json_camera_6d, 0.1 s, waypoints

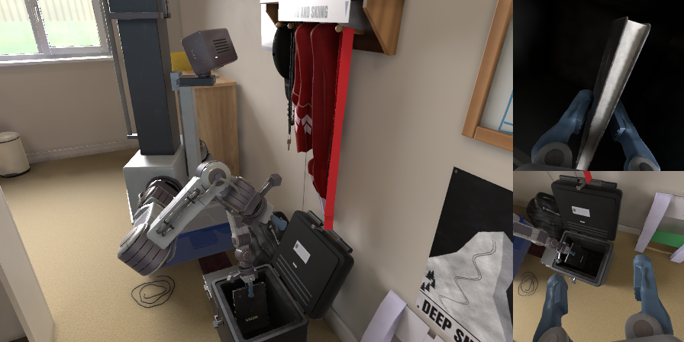R 31 127 859, 40 43 81, 81 25 -53, 72. L -29 542 1453, 15 98 9, -36 -3 93, 12. Base. Camera 1349, -1 -90 -43
{"right": {"position": [0.031, 0.127, 0.859], "rotation": [0.428, -0.868, 0.251, 0.812, 0.247, -0.529], "gripper": 0.072}, "left": {"position": [-0.029, 0.542, 1.453], "rotation": [-0.921, 0.174, -0.349, -0.358, -0.027, 0.933], "gripper": 0.012}, "base": [0.000, 0.000, 0.000]}

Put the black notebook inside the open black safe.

{"right": {"position": [0.031, 0.127, 0.860], "rotation": [0.435, -0.866, 0.247, 0.806, 0.252, -0.535], "gripper": 0.072}, "left": {"position": [-0.028, 0.548, 1.456], "rotation": [-0.921, 0.175, -0.348, -0.358, -0.026, 0.933], "gripper": 0.032}, "base": [0.000, -0.001, 0.000]}
